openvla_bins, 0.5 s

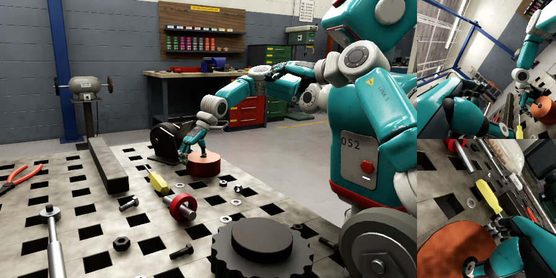R -39 59 800, 4 97 23, -82 16 -54, 49, tips 10 1 82, 14 60 83, 3 60 83, -8 61 81, -18 61 71. L 150 -98 580, -43 57 70, 50 80 -35, 60, tips 10 4 82, 14 -65 83, 2 -66 83, -8 -67 81, -19 -66 69. Camera 315, 1 -96 -27

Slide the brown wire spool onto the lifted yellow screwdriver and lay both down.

128 142 132 128 128 128 198 128 128 128 128 128 128 128 128 128 128 128 128 128 128 128 128 128 128 128 128 128 242 128 128 128 128 128 128 128 128 128 128 128 128 128 128 128
